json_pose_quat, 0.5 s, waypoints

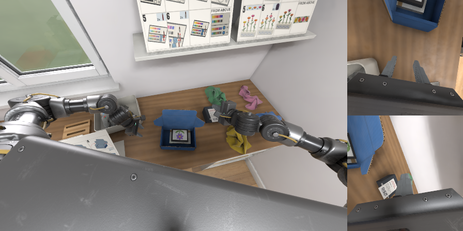R 533 -127 297, 72 44 -54, 55 10 83, 0. L 373 283 123, 8 -25 -96, -98 -19 -3, 45. Base. Head 12 58. Camera 117 16 807, 52 11 -85, 21 -98 0
{"right": {"position": [0.533, -0.127, 0.297], "rotation": [0.192, 0.504, 0.717, 0.442], "gripper": 0.000}, "left": {"position": [0.373, 0.283, 0.123], "rotation": [0.074, 0.762, -0.634, 0.111], "gripper": 0.045}, "base": [0.000, 0.000, 0.000], "head": [0.209, 1.012]}

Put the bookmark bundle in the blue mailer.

{"right": {"position": [0.534, -0.127, 0.296]}, "left": {"position": [0.358, 0.473, 0.126], "rotation": [0.100, 0.801, -0.590, 0.030]}, "head": [0.211, 1.009]}
